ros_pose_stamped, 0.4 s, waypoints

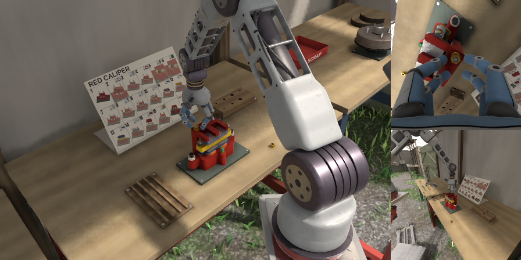R 458 -519 980, 0 -1 -100, 96 -28 0, 31, tips 18 -23 147, 18 23 147, -18 20 146, -18 -20 147. Base. Camera 420 529 1752, 4 -79 -61, -100 -1 -5
pose: {position: {x: 0.4583, y: -0.5193, z: 0.9804}, orientation: {x: 0.799, y: 0.601, z: -0.001, w: 0.003}}
gripper: {position: 0.0309}
thumb: {thumb_x: 0.0181, thumb_y: -0.0235, thumb_z: 0.1467}
index: {index_x: 0.0184, index_y: 0.0235, index_z: 0.1467}
middle: {middle_x: -0.0184, middle_y: 0.0199, middle_z: 0.1463}
ring: {ring_x: -0.0184, ring_y: -0.0199, ring_z: 0.1465}
base: {forward: 0.0000, left: 0.0000, turn_left: 0.000}

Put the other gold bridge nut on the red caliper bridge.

pose: {position: {x: 0.4471, y: -0.5218, z: 0.9991}, orientation: {x: 0.797, y: 0.604, z: -0.001, w: 0.003}}
gripper: {position: 0.0259}
thumb: {thumb_x: 0.0181, thumb_y: -0.0209, thumb_z: 0.1465}
index: {index_x: 0.0184, index_y: 0.0214, index_z: 0.1464}
middle: {middle_x: -0.0184, middle_y: 0.0214, middle_z: 0.1463}
ring: {ring_x: -0.0184, ring_y: -0.0212, ring_z: 0.1465}
base: {forward: 0.0001, left: 0.0000, turn_left: 0.000}
